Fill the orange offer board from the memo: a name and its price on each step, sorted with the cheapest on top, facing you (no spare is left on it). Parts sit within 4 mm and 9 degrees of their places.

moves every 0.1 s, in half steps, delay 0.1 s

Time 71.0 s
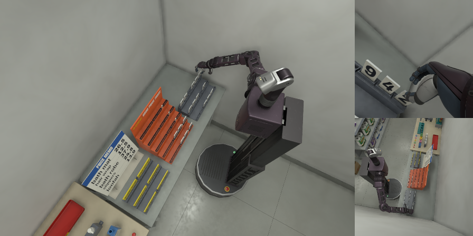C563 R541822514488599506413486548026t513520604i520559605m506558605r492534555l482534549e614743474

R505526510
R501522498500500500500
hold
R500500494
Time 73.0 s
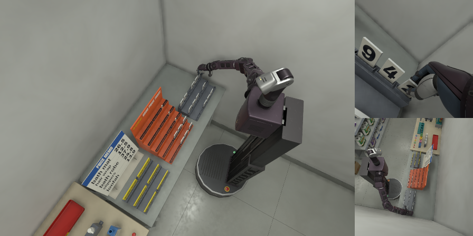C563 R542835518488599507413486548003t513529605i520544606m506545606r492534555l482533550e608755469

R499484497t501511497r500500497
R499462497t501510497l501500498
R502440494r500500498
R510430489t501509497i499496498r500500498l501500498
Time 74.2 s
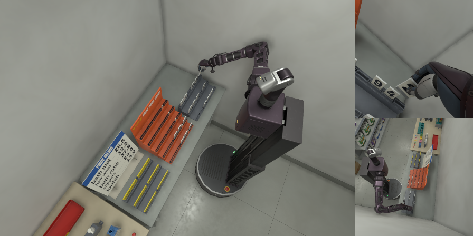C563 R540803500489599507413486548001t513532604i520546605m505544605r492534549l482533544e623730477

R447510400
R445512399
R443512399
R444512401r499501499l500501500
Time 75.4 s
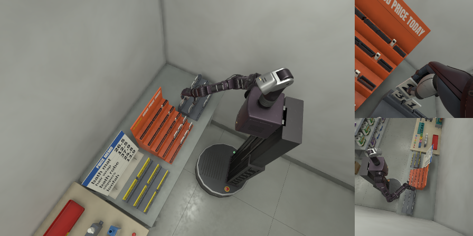C563 R507810439488599507413487548001t513532604i519546605m505544605r491535547l482535543e596776450

R446512402e435528428
R446512402e438522427
R448512403e438516427
R447514400e439508423
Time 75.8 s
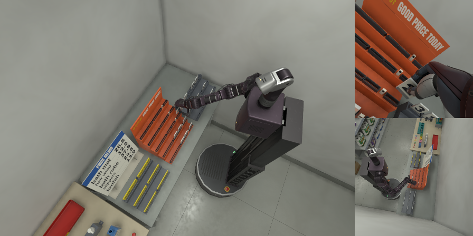C563 R496812419488599507413487548001t513532604i519546605m505544605r491535547l482535543e582782435

R446514402e439502423
R447516406t499509497r500501500e443494424
R452520410e449490426
R471526442e470492450
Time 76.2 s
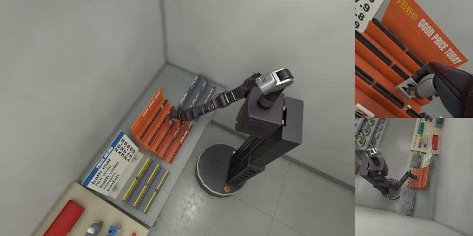C563 R485816400489599507413487548001t513532604i519546605m505544605r491535547l482535543e570783419

R487532475e491500476
R499526496e502502494
hold
hold
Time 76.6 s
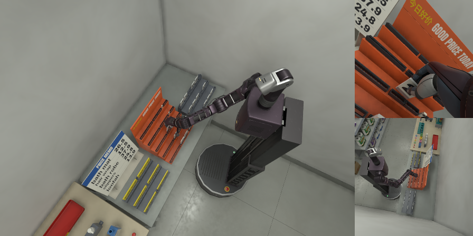C563 R480821392489599507413487548001t513532604i519546605m505544605r491536547l482535543e566782411

hold
hold
R500500500499496496500
R497502501496486488500
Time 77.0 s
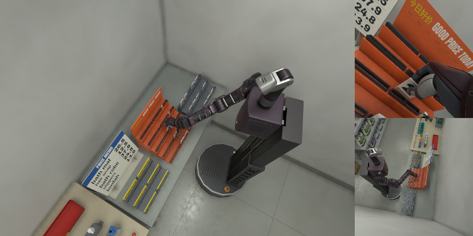C563 R481822392488599507413487548001t513532604i519546605m505544605r491536547l482535543e566782412

R497504501494482485500
R498508499497488491500
R500510500
R501512498
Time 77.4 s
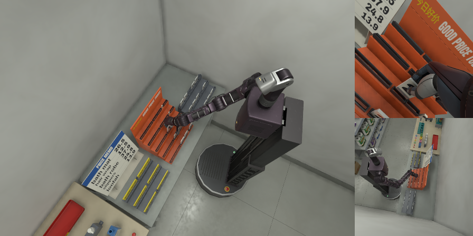C563 R480823392496600503409495540001t513532604i519546605m505544605r491536547l482535543e564780414

R501512498
R501512498
R501510498
R501510498
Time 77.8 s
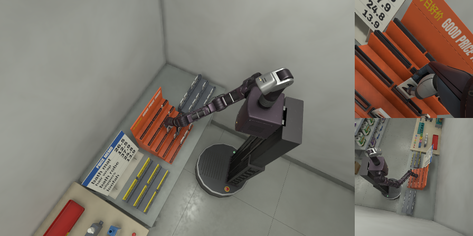C563 R480826392496600503408495540001t513532604i519546605m505544605r491536547l482535543e564781413

R501512498
R501512498
R501510498
R501508498
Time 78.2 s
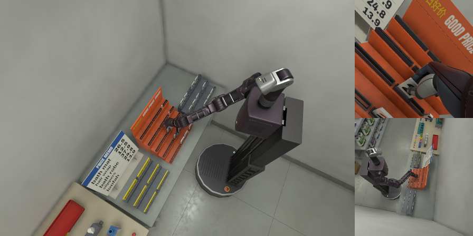C563 R480828392496600503408495540001t513532604i519546605m505544605r491536547l482535543e564781413

hold
hold
R501498498t499508498m500495498
Rt499503499i500498499m500498499
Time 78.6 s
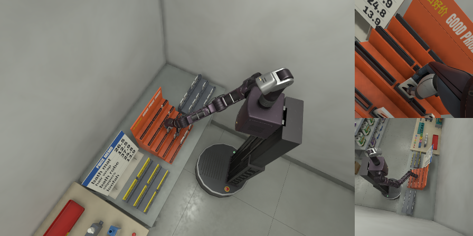C563 R480829392496600503408495540001t513532604i519546605m505544605r491536547l482535543e564781412

R501498498t500499500i500501500m500501500
R501494498t500498500i500503500m500503500
R501474498t500496500i500505500m500504500
R504456501t500488499i500512500m500513499r500499502l500499502
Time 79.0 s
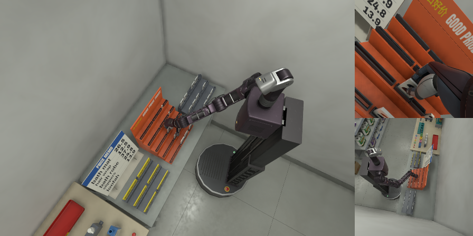C563 R480828392496600503408495540004t512530605i519547605m505546606r491536547l482535543e564781413

R518454521t500491500i500510501m500512500r500499503l500499503
R537464546i500507500r500497504l501498503
R554486571499502502500m500503500r500499505l501499504e553512568
R567506583501504503500e570510574
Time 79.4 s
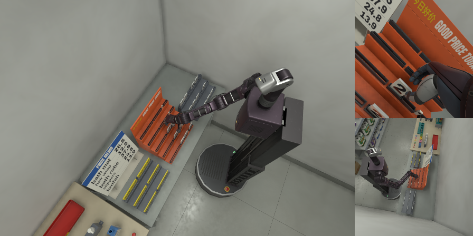C563 R485819398495600503408495540026t512520605i519558605m505559605r491534551l482533546e571782422

R573518592501504503500r500501503l500500503e581508573
R573518592503504505500r500500502e585502568
R572518589503506505500e585494566
R570518587503506505500
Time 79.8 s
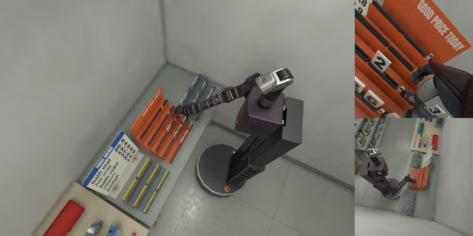C563 R500823417492600505410491543026t512520605i519559605m505559605r492534555l482533550e588783436

R572520589501506503500
R572520589501506503500
R572518589503506505500
R570518588503504505500e575458552
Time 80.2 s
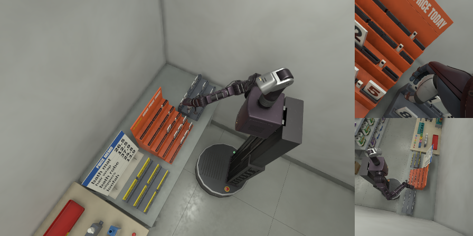C563 R512826434490599505412489546026t512520605i519559605m505559605r492534555l482533550e601779445

R570522588501504503500e568454550
R562526580e556458540
R542534552e535478516
R518536521e511500497
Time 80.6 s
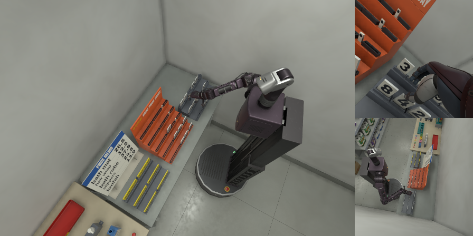C563 R527831452488599506413486548026t512520605i519559605m505559605r492534555l482533550e615771455

R503526503e501508492
Re499504496
hold
hold
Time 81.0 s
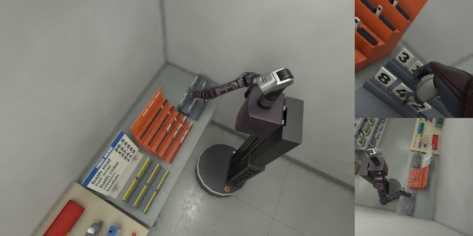C563 R529836455488599506413487548026t512520605i519559605m505559605r492534555l482533550e617771454

hold
R498514499502500501500t500506500i500496500m500495500
R496530499
R497542497t500506500i500496500m500495500
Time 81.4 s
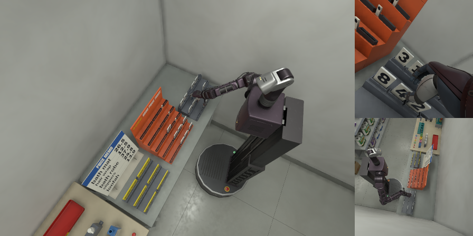C563 R529837455488599507413486548024t512521605i519558605m505558605r492534555l482533550e616772453

R499540497t500505500i500496500m500495500
R501528498t500505500i500496500m500495500
Rt500505500i500496500m500495500
Rt500506500i500496500m500495500
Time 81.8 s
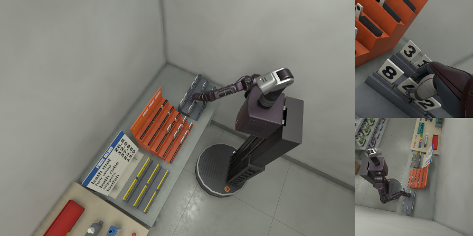C563 R529844455488599507413486548011t512528605i519553605m505551605r492534555l482533550e615775449

Rt500506500i500496500m500495500
Rt500506500i500495500m500495500
Rt500501499i500495500m500500499
Rt500504499i500499500m500498499
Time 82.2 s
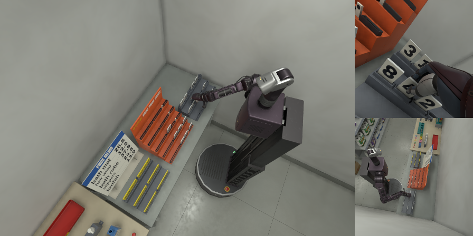C563 R529844455488599507413486548003t512532606i520548605m505547606r492534555l482533550e615775449

R498502499t501510497i500498499m500496498
Rt501514495i499497498m500493497r500500497l501500498
R499498497t501513496i499496498
R501480498m499493497
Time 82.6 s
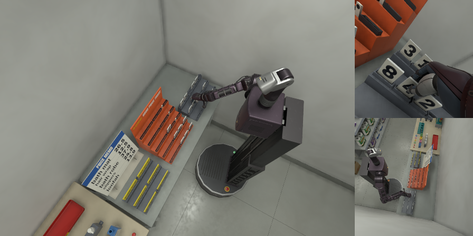C563 R528845455488599507413486548001t513534605i520548606m506547606r492534554l482533549e615775449

R501456498t501511496r500500498l500500498
R499424497r500500498e513466538
R497404497e510456546
R494392492i499495498r500500498l501501498e506456546
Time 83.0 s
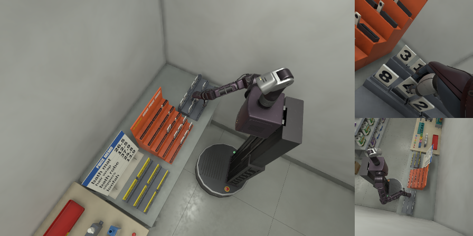C563 R529836455488599507413486548001t513534605i520548605m505547606r492534551l482533547e616772453

R487392483e494466536
R471408461e474492515
R453430440r500501498l500500498e453518491
R437462424e434544465
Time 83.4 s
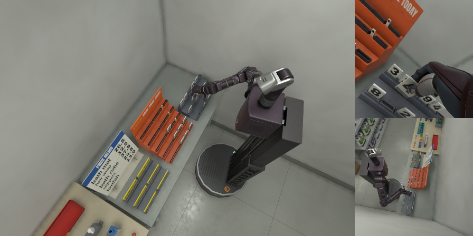C563 R526815452488599507413486548001t513534605i520548605m505547606r492534550l483534545e615766460

R431488416e423554447
R428502411e420554437
R428504411e418546435
R430502412r500501499l500501500e419536433
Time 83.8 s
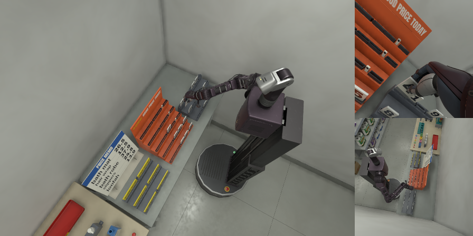C563 R511811433488599507413486548001t513534605i520548605m505547606r492535548l482534543e595778447

R428502411
R430502412e430526413
R430506412e435524405
R441524424
